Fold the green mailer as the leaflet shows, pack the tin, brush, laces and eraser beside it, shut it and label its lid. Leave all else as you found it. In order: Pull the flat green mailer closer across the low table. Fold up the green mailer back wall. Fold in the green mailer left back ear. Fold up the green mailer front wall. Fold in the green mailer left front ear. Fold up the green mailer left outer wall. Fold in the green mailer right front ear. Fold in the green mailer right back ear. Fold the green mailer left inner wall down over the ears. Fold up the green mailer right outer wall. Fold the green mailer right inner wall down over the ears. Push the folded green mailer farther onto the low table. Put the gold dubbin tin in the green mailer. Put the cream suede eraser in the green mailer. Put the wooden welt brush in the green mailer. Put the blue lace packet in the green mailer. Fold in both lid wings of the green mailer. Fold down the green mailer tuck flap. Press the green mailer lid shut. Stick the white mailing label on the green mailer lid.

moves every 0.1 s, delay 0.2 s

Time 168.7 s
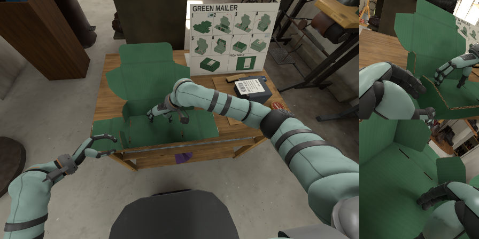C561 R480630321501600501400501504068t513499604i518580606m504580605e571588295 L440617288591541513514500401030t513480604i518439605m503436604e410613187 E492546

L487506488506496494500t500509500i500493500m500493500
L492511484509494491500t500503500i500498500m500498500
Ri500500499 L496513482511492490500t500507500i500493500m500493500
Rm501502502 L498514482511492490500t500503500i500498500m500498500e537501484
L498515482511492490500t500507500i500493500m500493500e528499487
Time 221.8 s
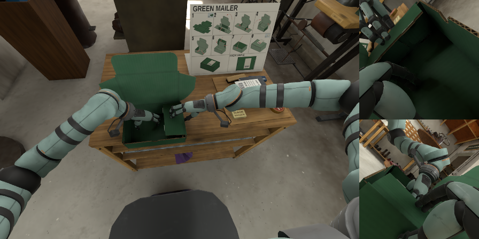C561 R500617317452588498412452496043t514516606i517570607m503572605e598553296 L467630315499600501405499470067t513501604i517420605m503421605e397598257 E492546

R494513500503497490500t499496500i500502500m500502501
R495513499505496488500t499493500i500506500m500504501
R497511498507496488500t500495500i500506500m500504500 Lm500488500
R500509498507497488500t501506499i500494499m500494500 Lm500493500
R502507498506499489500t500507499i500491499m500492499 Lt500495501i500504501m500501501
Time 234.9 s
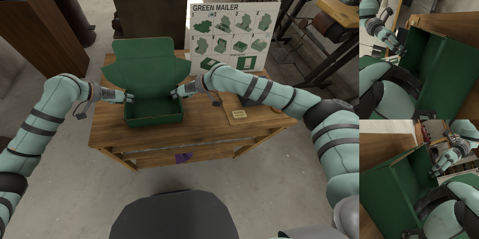C561 R500612341483593532402488485027t513520604i518560605m503559605e592569295 L445614334508593536401512490028t513481604i518440605m504440605e390592254 E492546

R538483494494501496500t500496500i500504500m500504500 L481475477492495499500t500503500i500497500m500497500
R548494493498500498500t500498500i500502500m500502500 L474482470496495497500t500503500e478493474
R553499492499500499500t500495500i500505500m500505500 L471486467498495495500t500505500i500496500m500496500
R554500491499500499500t500498500i500502500m500502500 L470487467498496495500t500503500i500498500m500498500
R554500492499499498500t500494500i500506500m500506500 L469487467498496495500t500505500i500495500m500495500
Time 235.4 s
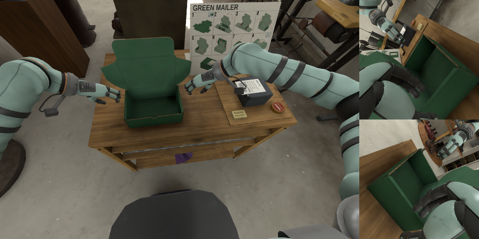C561 R522604338491597522401493489037t513515604i518564605m503564606e605558288 L434602321508597524403513478037t513486604i518436605m504436605e378584245 E492546

R554501493t500498500i500502500m500502500 L470488469499495495500t500502500i500498500m500498500
R554501492499500499500t500494500i500506500m500506500 L475490473499496496500t500505500i500495500m500495500
R554500492499500499500t500498500i500502500m500501500 L481492479499497497500
R554500492499500498500t500493500i500506500m500506500 L489495488
R553500492t500498500i500502500m500502500 Lm500499500
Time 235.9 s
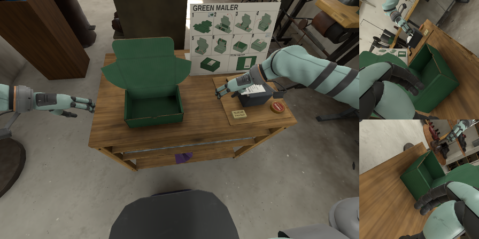C561 R551604334493598521401495488049t513509604i518570605m503570606e619551272 L419596306513596523407520470049t512491604i518430605m504430605e369578226 E492546

R553500493499499499500t500493500i500506500m500507500
R553500492499499499500t500498500i500502500m500502500
R553500492499500498500t500493500i500506500m500506500e506482484
R553499491499500498500t500497500i500503500m500502500
R553499491499500498500t500493500i500507500m500507500
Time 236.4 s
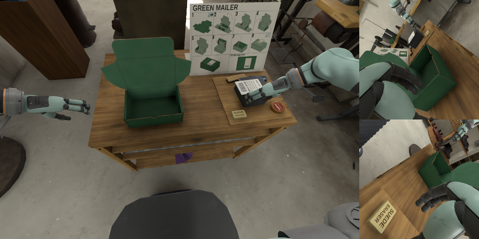C561 R580605330495598519401497487061t512503605i518576606m503576606e625542260 L419596306514596523407520470051t512493604i518429605m504429605e368578225 E492546

R553500492t500497500i500503500m500503500e503500491
R552500493499499498500t500494500i500506500m500506500e504513492
R549500492i500503500e504521493
R541499492499500498500t500496499i500503499m500505499e503520495 L500499499
R530500494e501517498
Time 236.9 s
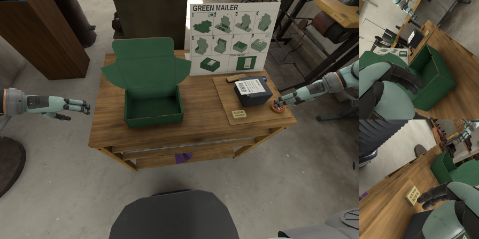C561 R609605326496598518401499486078t512494605i518585606m503584606e627543254 L418596306514596523407520470051t512493604i518429605m504429605e368578225 E492546

R515500497e500511501
R504499498
hold
hold
hold
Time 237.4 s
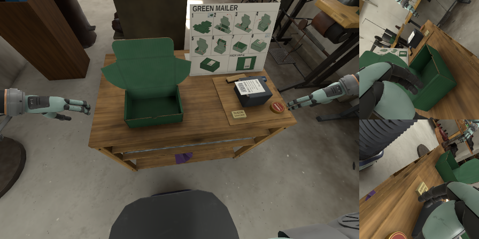C561 R617605325498598518401500487081t512492604i518586605m503587605e628547254 L419596306514596523407520470051t512493604i518429605m504429605e368578225 E492546

hold
R499498498
R498498497 L499498498
hold
L499499498
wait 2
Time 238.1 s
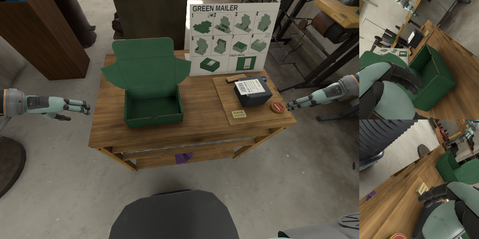C561 R617605324498598518401500487081t512492604i518586605m503587605e628546253 L418596306514596523407520470051t512493604i518429605m504429605e368578225 E492546

B503500500
B514500500
B528500500
B536500500
B532500501
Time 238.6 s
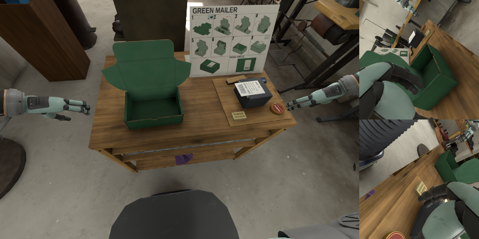C561 R616605326497598518401500487081t512492604i518586605m503587605e627547256 L418596307513596523407520470051t512493604i518429605m504429605e368579228 E492546

B519500501
hold
hold
hold
hold
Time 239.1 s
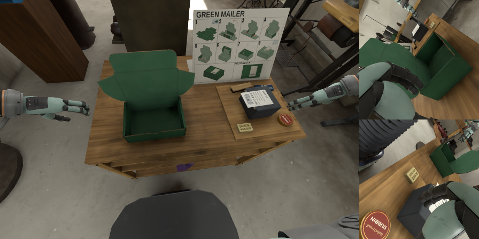C561 R617605324498598518401500487081t512492604i518586605m503587605e628546254 L418595305513596523407520471051t512493604i518429605m504429605e368578225 E492546

hold
hold
hold
hold
hold
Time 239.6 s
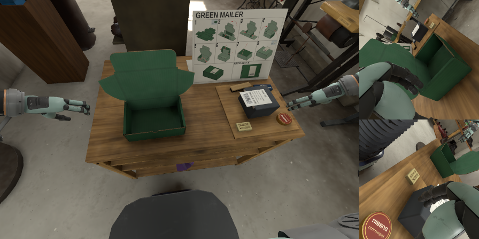C561 R617605324498598517401500487081t512492604i518586605m503587605e628546253 L418596305514596522407520470051t512493604i518429605m504429605e368578224 E492546

R499500499
R499508500
R500517499500499500500e499524502
R501526498500498500500e497535502
R501533498e495535504
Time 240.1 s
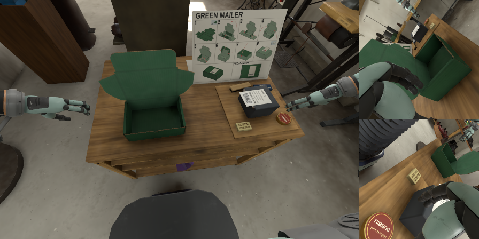C561 R617611324497598517401500486081t512492604i518586605m503587605e628551253 L418596305514596523407520470051t512493604i518429605m504429605e368578225 E492546

R500532499500499500500
R499530498
R499523499500500499500
R499516499
R500508499
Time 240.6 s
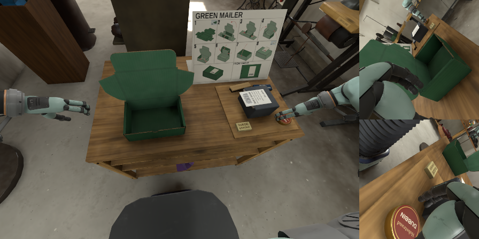C561 R617627324497599517401500484081t512492604i518586605m503587605e625565255 L418596306514596523407520470051t512493604i518429605m504429605e368578225 E492546

hold
hold
Rt500506501i500495501m500496501
Rt500508501i500493501m500494501
hold
Rt500505500i500495500m500496500
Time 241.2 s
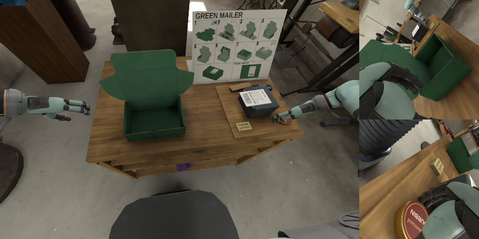C561 R617629324497599517401500484077t512495604i518583605m503585605e624567256 L418596306514596523407520470051t512493604i518429605m504429605e368578225 E492546

Rt500504500i500496500m500496500
Rt500504500i500496500m500496500
Rt500504500i500496500m500496500
Rt500504500i500496500m500495500
Rt500504500i500495500m500496500
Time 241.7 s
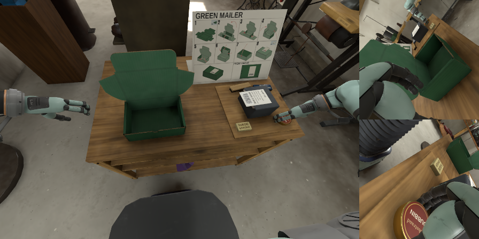C561 R617629324497599517401500484062t512503605i518576605m503578606e624567256 L418596306514596523407520470051t512493604i518429605m504429605e368578225 E492546

Rt500504500i500495500m500495500
Rt500499500i500501500m500495500
Rt500501500i500499500m500500499
Rt500507500i500496500m500500499
Rt501512500i500493500m500499500
Rt501512500i500492500m500497500
Rm500495500
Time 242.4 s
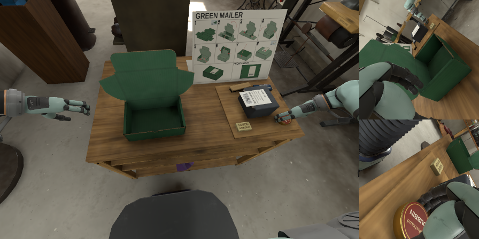C561 R617629324497599517401500484056t512506605i518574605m503574605e624567256 L418596306514596523407520470051t512493604i518429605m504429605e368578225 E492546

Ri499491500
hold
Rt500511499
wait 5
R500487499
R500474499
R497463499
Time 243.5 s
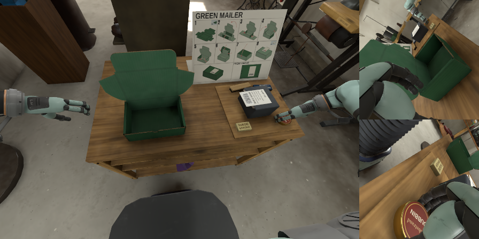C561 R617627324497599517401500484054t513506604i518573605m503573605e625565255 L418596306514596523407520470051t512493604i518429605m504429605e368578225 E492546

R490456499e505482494
R478457499
R466461499
R459463499
R457465499
